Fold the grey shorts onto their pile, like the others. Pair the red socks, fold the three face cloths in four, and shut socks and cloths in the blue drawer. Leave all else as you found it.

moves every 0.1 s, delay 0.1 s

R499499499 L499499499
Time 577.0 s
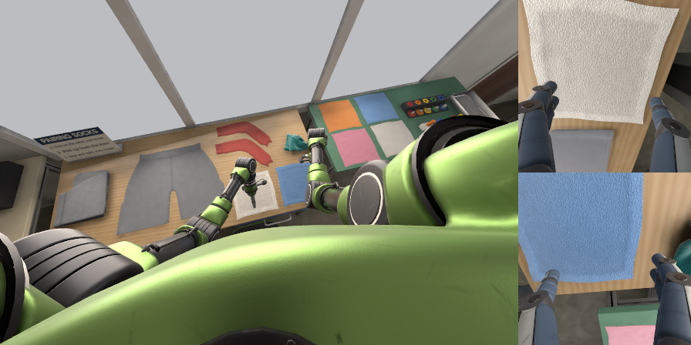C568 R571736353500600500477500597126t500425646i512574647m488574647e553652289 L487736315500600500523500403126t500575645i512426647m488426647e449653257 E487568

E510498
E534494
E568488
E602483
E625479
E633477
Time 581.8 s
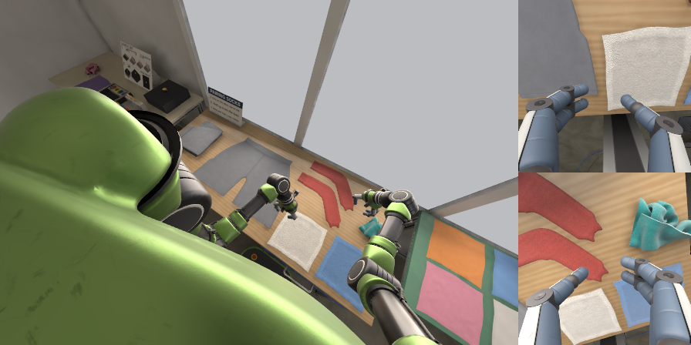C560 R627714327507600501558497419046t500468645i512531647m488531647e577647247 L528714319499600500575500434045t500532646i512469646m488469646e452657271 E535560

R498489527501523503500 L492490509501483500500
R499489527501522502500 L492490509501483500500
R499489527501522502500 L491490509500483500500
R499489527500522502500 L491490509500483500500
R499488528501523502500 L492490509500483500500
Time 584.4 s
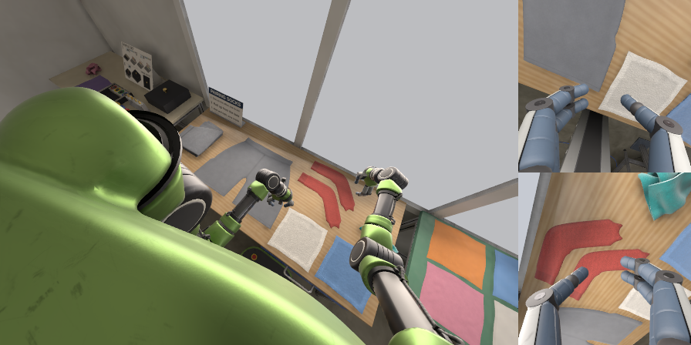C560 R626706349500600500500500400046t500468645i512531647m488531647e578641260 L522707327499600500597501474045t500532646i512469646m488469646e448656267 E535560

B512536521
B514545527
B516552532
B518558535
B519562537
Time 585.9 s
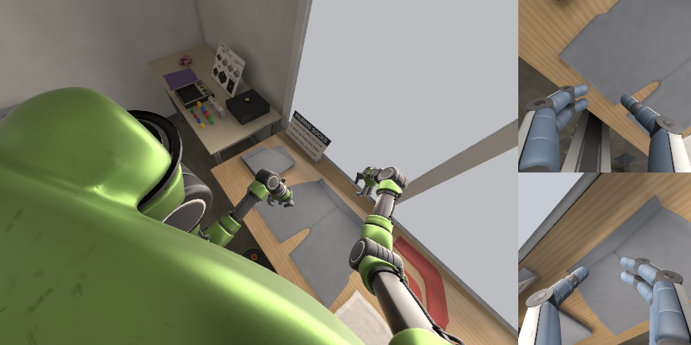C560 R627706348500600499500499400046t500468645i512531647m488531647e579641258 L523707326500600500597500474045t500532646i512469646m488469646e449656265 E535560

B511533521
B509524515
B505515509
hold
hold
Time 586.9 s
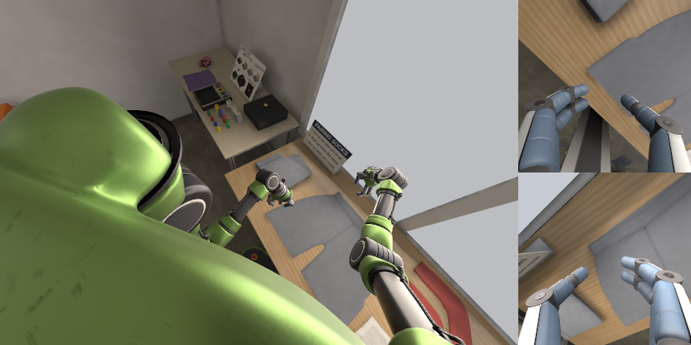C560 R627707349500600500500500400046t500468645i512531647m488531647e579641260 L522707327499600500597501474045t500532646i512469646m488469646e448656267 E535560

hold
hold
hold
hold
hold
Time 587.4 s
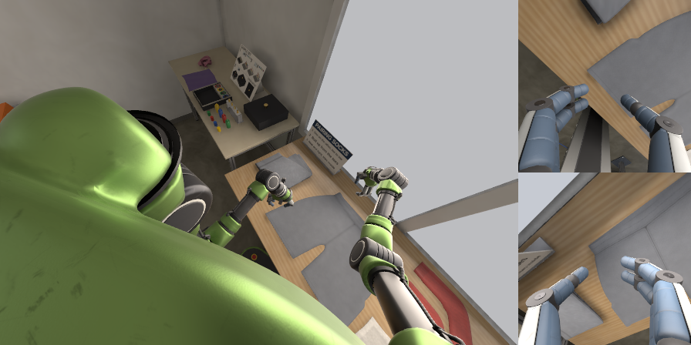C560 R627706348500600500500500400046t500468645i512531647m488531647e579641259 L522707326499600500597501474045t500532646i512469646m488469646e448656266 E535560

hold
R499500499
R499504499e501504501 L499504499e501505501
R499511499e501511501 L499511499e501512501
R499519499e501519501 L499520499e501520501
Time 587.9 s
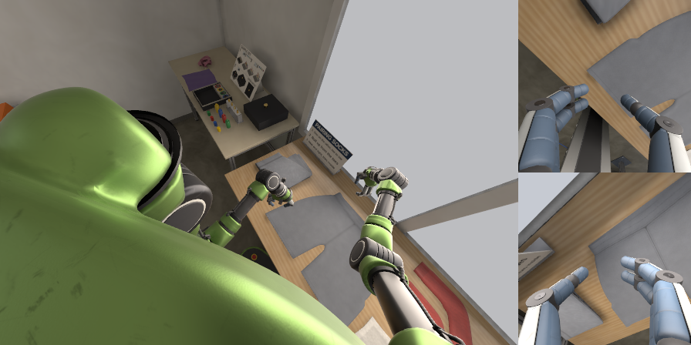C560 R627707348500600500500500400046t500468645i512531647m488531647e579641259 L522707326499600500597501474045t500532646i512469646m488469646e449657266 E535560

R499527499e501524502 L500528499e501525501
R500531499e501526502 L500532499e501527501
R500532499e501526502 L500532499e501528501
R500529499e501526502 L499530499e501528501
R499527499e501526501 L499527499e501528501
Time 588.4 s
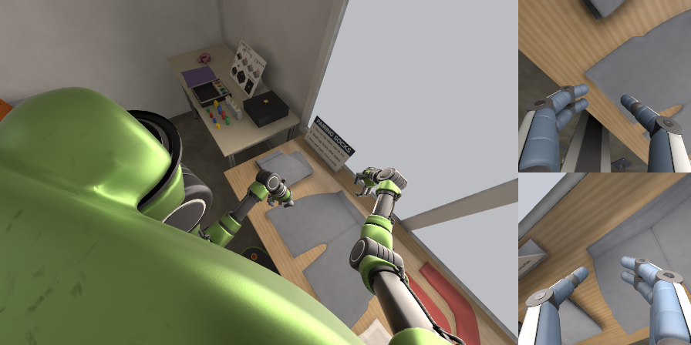C560 R627708348500600500500500400046t500468645i512531647m488531647e579642259 L522708326499600500597501474045t500532646i512469646m488469646e448658266 E535560

R499525499e501527501 L499526499e501528501
R499527499e501527501 L499527499e501528501
R499526499e501527501 L500527499e501528501
R499526499e501526501 L500526500e501528501
R500523500e501526501 L500524500e501527501
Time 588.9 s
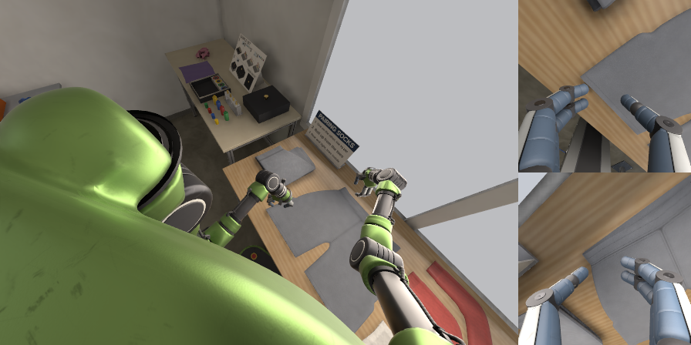C560 R627708348500600500500500400046t500468645i512531647m488531647e579640259 L522708326499600500597501474045t500532646i512469646m488469646e448656266 E535560

R500518499e500526501 L499518500e501526501
R500511499 L499511499
R499504499
hold
hold
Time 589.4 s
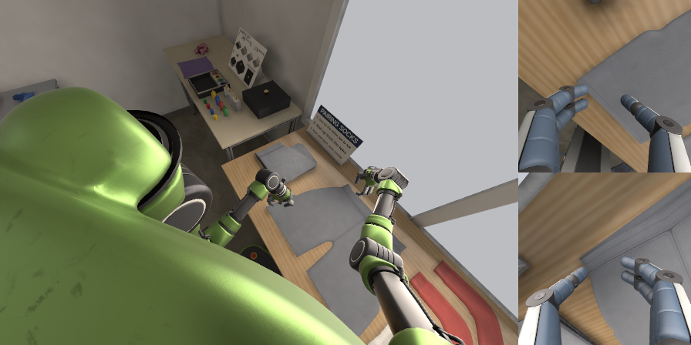C560 R627706348500600500500500400046t500468645i512531647m488531647e579641259 L522707326499600500597501474045t500532646i512469646m488469646e448656266 E535560

E498501
E482503
E453507
E418512
E391516
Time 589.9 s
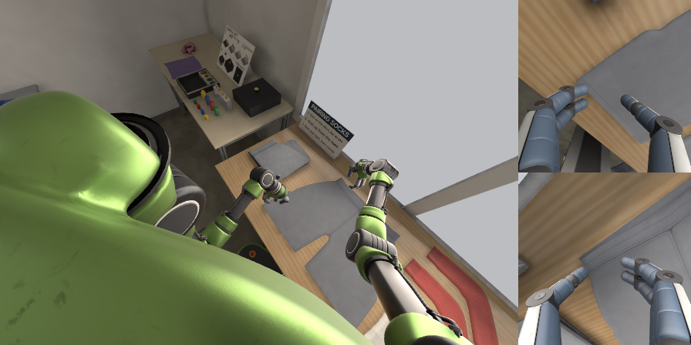C561 R615706361500600500510500400046t500468645i512531647m488531647e576640267 L513707329499600500599501483045t500532646i512469646m488469646e446656261 E529561

E380518
E387517
E413513
hold
hold
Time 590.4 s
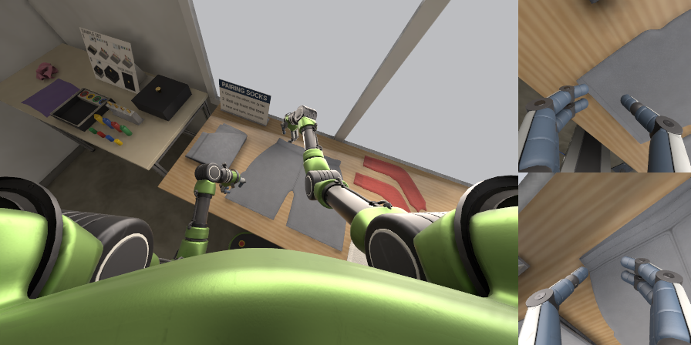C565 R530705406500600500562500422046t500468645i512531647m488531647e547639306 L461706324499600500592501539045t500532646i512469646m488469646e441655231 E497566

hold
hold
hold
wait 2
R498506499 L499507498
R496514500 L499514497
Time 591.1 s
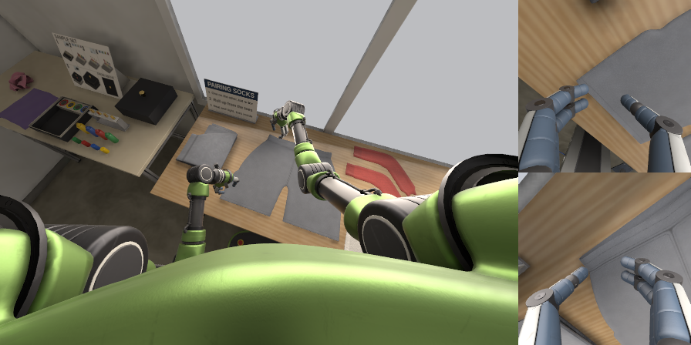C566 R525705407500600500564500423046t500468645i512531647m488531647e545639308 L459705323499600500591501542045t500532646i512469646m488469646e441655230 E495566

R494520500 L498520496
R494521501 L498522496
R494522500500501500500 L497522496
R494522500 L497522496501501499500
R494522499 L497522496
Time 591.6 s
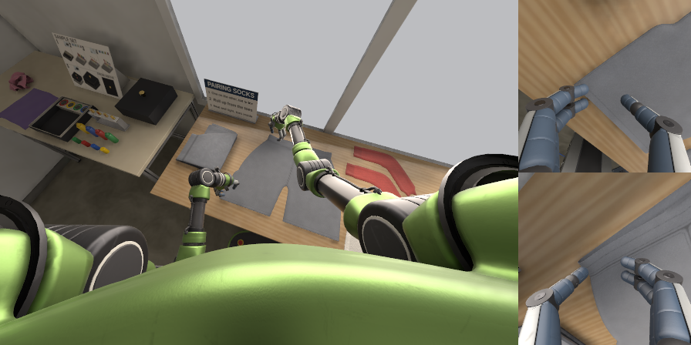C566 R523714407500600499564499423046t500468645i512531647m488531647e544638310 L458713322499600500591501542045t500532646i512469646m488469646e441655228 E495566

R494520500 L498521496
R496514499 L499515496
R498508499
R499502499
L500500499
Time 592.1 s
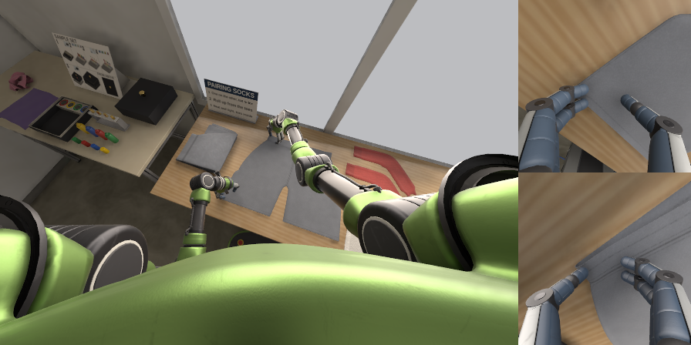C566 R521720407500600499564499423046t500468645i512531647m488531647e543635313 L457720321500600500591500541045t500532646i512469646m488469646e441655228 E495566

hold
hold
hold
hold
R500498499
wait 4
R500500498 L500501499
R500501498 L500502499
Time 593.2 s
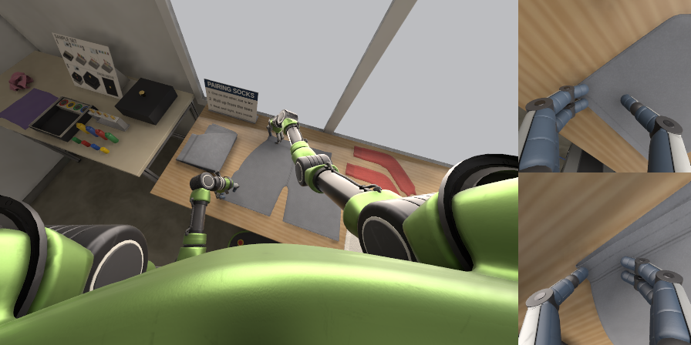C566 R521720408500600500564499423046t500468645i512531647m488531647e543635313 L457720321500600500591500541045t500532646i512469646m488469646e441655228 E495566

R500502499 L500503499
R500502499 L500503499
R500502499 L500503499
R500503498 L500503499
R500503499 L500503499
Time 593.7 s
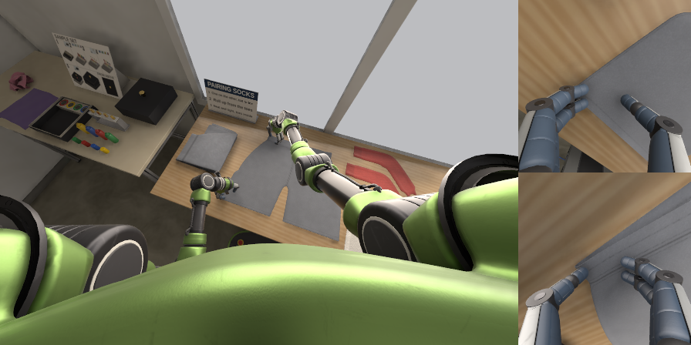C566 R521721407500600500564499423046t500468645i512531647m488531647e543635314 L457722321500600500591500541045t500532646i512469646m488469646e441655228 E495566

R500503499 L500503499
R500503499 L500503500
R501503498 L500503500
R501503499 L500503500
R501502499 L500503499
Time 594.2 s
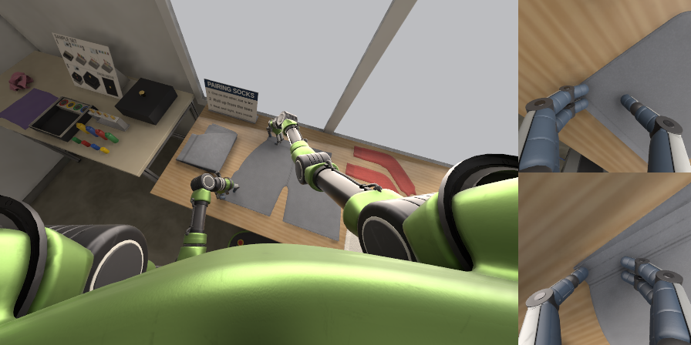C566 R521723407500600500564500423046t500468645i512531647m488531647e543634315 L457723321500600500591500541045t500532646i512469646m488469646e441655228 E495566

R500503499 L501503499
L500503499
R500502499 L500503499
L500503499m500500501
hold
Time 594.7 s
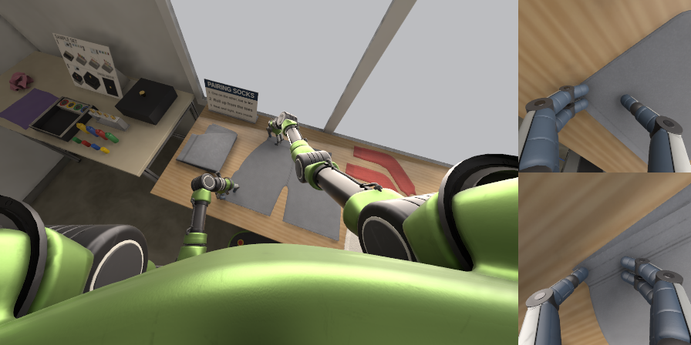C566 R521723408500600500564500423046t500468645i512531646m488531647e543633316 L457724322500600500591499541045t500532645i512469646m488469646e441655229 E495566

hold
R501502498t500505500i500495500m500495500 L501503499t500495500i500504500m500505500
R501502497 L502503499
R502502496t500505500m500495500 L503502500t500495500i500504500
R502502496t500505500i500495500m500495500 L503502500t500495500i500504500m500504500
R503502496t500505500i500495500m500495500 L503502500t500495500i500504500m500504500
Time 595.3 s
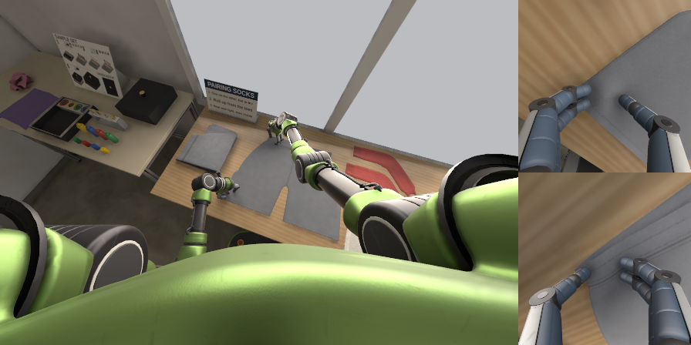C566 R521723408500600500564500423037t500473645i512528646m488527647e543634315 L458723322500600500591499541038t500528646i512473646m488473646e441655229 E495566

R503501496t500505500i500495500m500495500 L503502500t500495500i500504500m500504500
R503502495t500505500i500495500m500494500 L503502500t500495500i500504501m500504501
R503502495t500505500i500495500m500494500 L503503500t500495500i500504501m500504501
R503502495t500505500i500495500m500494500 L504502500t500495500i500505500m500504500
R503502495t500505500i500495500m500494499 L504503500t500494500i500506500m500505500
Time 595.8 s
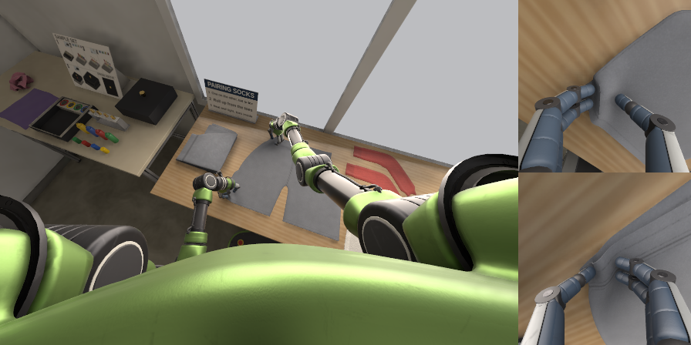C566 R522723406500600500564500423025t500480645i512522646m488521647e543635313 L459723323500600500591499541027t500523646i512479647m488477647e441655230 E495566

R503502496t500505500i500495500m500494499 L504502500t500494500i500506500m500505500
R503502496t500505500i500495500m500494500 L503502500t500494500i500505500m500505500
R503502496t500505500i500495500m500495500 L503502500t500494500i500506500m500505500
R503502495t500505500i500495500m500495500 L503503500t500494500i500506500m500505500
R503503495t500505500i500495500m500494500 L503503500t500494499i500506499m500505500
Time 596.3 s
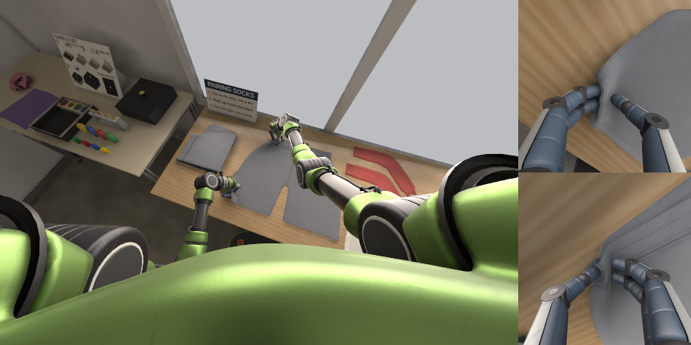C566 R523723405500600500564500423012t500487645i512517647m488515647e544637312 L461723323501600501591499541013t500516646i512487647m488484646e441655230 E495566

R503503495t500505500i500495500m500494500 L503502500t500499499i500506499m500505500
R502502496t500505500i500495500m500494500 L502502500i500506500m500505500
Rt500505500i500495500m500494499 Lm500504500
Rt500501500i500495500m500493499 L501502500i500505500m500504500
R501503498i500494499m500493499 Li500505500m500504501
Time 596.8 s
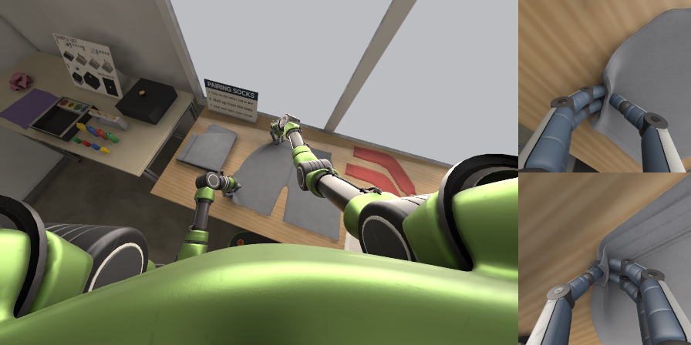C566 R524723405500600500564500423005t500490646i512513647m488511648e544638311 L461723324501600500591499541005t500515645i512494647m488490646e441655231 E495566

Ri500493499m500498499 L501503499i500505500m500504501
Ri500493499 Lm500505500
Rt500506497i500496498m500494497 L500503499m500505500
Rt500515493i500489495m500487495 Lt500500501i500503499m500505500
Rt500523487i500483491m500480491 Lt500496499i500504498m500503499
Rt500525486i500480491m500479490 Lt500486494i500512494m500509495
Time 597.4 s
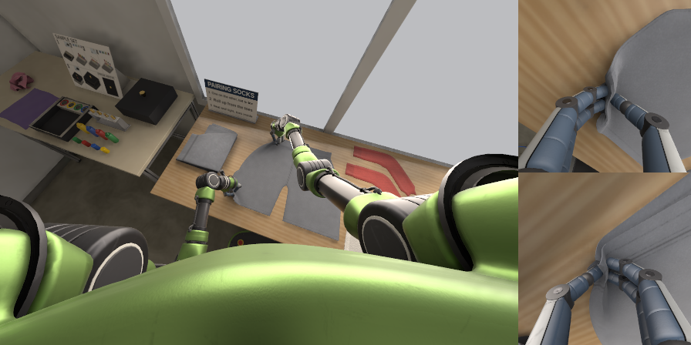C566 R524723405500600500564500423003t500490646i512510647m488509647e545638311 L461723324500600501591499541003t500516646i512497647m488496647e441655231 E495566

Ri500481491 Lt500478489i500518490m500516491
Lt500475487i500520489m500518490
Lt500476488
hold
L500501499
R501498498501501501500 L501493498500500501500
R501494498501501502500 L503483498500501502500
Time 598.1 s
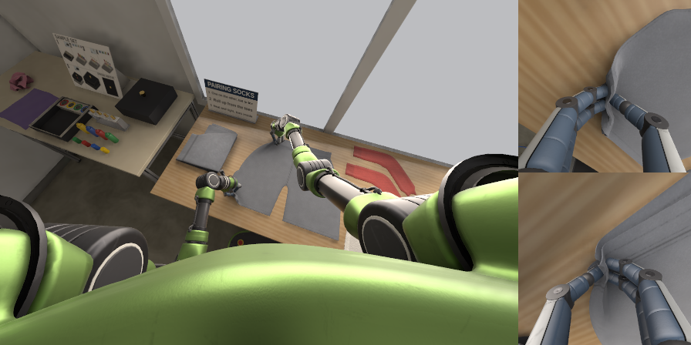C566 R524723404500600500564500423002t500491645i512510646m488509647e544638310 L461723324501600501591499541001t500515645i512498647m488497646e440655231 E495566

R502490498502502503500 L504475497501501503500
R502487498502502504500 L505470497501502503500
R502486498 L505469497501501503500
R502487498502501503500 L505469497501501503500
R502487499502501503500 L506470497501501504500
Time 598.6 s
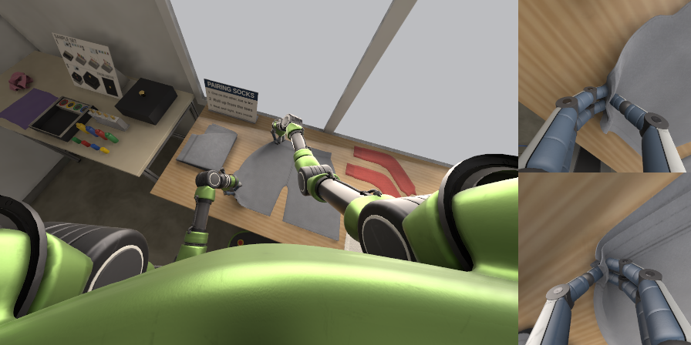C566 R524720403497600501562503422002t500491645i512510646m488508647e546641306 L463715323497600502592502540001t500515645i512498647m488497646e440655229 E495566

R503488498502502504500 L507471497501502504500
R503488498502502504500 L509471496501502504500
R503488499502502504500 L511472495502502504500
R503488499502502504500 L512472495502502504500
R504489498501502504500 L513472494502502505500
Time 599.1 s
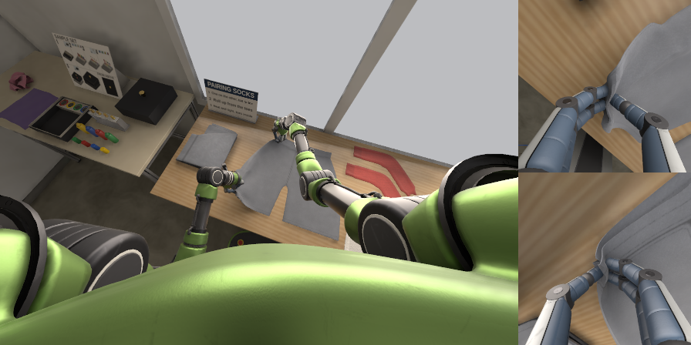C566 R525715403491600505560509420002t500491645i512510646m488508647e547643302 L466702321491600504592507538001t500515645i512498647m488496646e438655228 E495566

R504489498501502504500 L513472495502502505500
R504489498502502504500 L513472495502502505500
R504489499502502504500 L514473495502502504500
R505490498502502504500 L515474494501502504500
R505490498502501504500 L517475493501502503500
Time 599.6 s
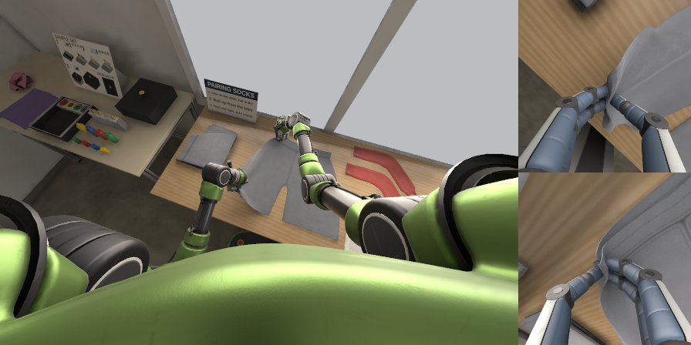C566 R527711403486599507557514419002t500491645i512510646m488508647e549645299 L471691320485599507593512535001t500515645i512498647m488496646e436655231 E495566

R505489497502501504500 L518476493501502503500
R506489498502501503500 L519477492501501503500
R506489498501502503500 L520478492501501503500
R507489498501502503500 L521478492
R507489497501501503500 L521478493501501502500
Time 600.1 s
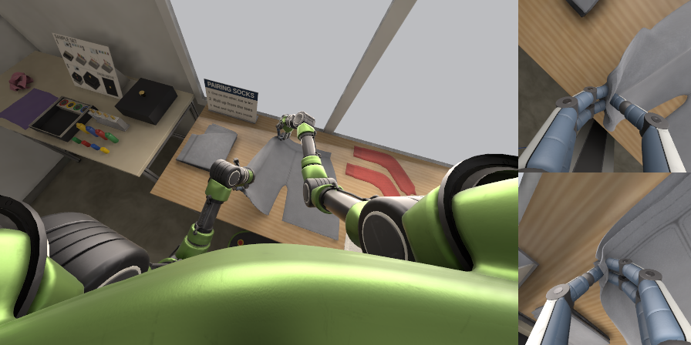C566 R529707403481598509554518418002t500491645i512510646m488508647e550646297 L479681317481598509593515534001t500515645i512498647m488496646e436656236 E495566

R507489497502501503500 L521479492501501502500
R507489497 L520480493501501502500
R505492498501501502500 L514485494
hold
hold
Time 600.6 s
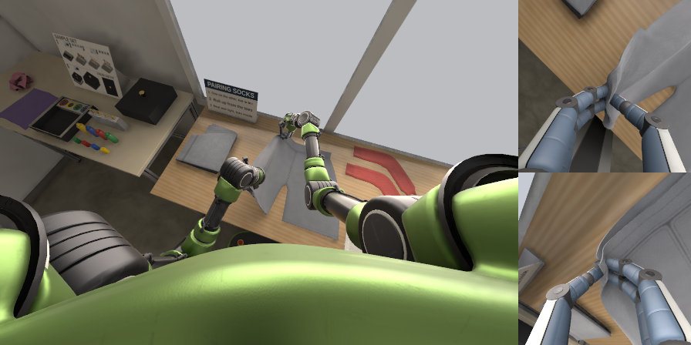C566 R531703402478597511553521418001t500491645i512509646m488508647e552647295 L486674315478597510593517533001t500515645i512498647m488496646e438656241 E495566

hold
hold
hold
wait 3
B497495502
B493487505
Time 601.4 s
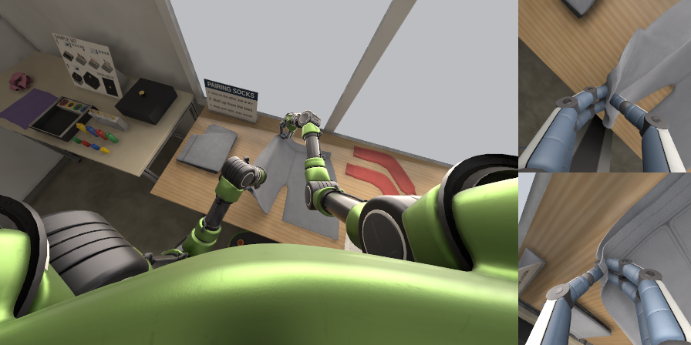C566 R531703402478597511552521418001t500491645i512509646m488508647e552647295 L487673315478597510593517533001t500515645i512498647m488496646e439656241 E495566

L501499498 B488476509
B483466512
B478457516
B474449519
B472444521
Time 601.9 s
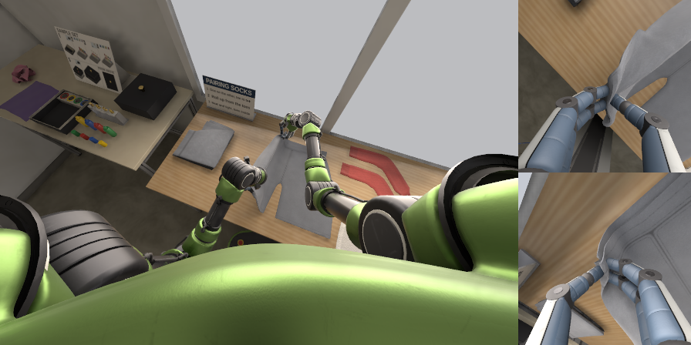C566 R532703401478597511552521418001t500491645i512509646m488508647e553647294 L488673314479597510593517533001t500515645i512498647m488496646e440656240 E495566

B470440522
B469438523
B469436523
B469437523
B470440522
